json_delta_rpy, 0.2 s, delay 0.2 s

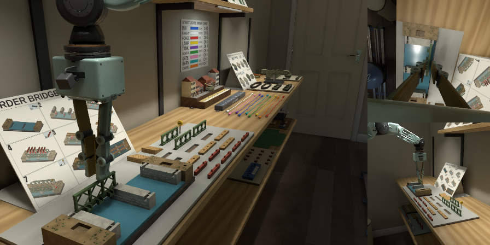R 933 550 143, 1 0 -100, 100 -1 1, 19. Camera 490 1019 430, 42 -86 -29, -90 -44 0

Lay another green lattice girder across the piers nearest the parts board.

{"arm": {"position": {"x": 3.0, "y": -52.0, "z": 3.2}, "rotation": {"roll": -0.3, "pitch": 0.1, "yaw": 0.0}}}
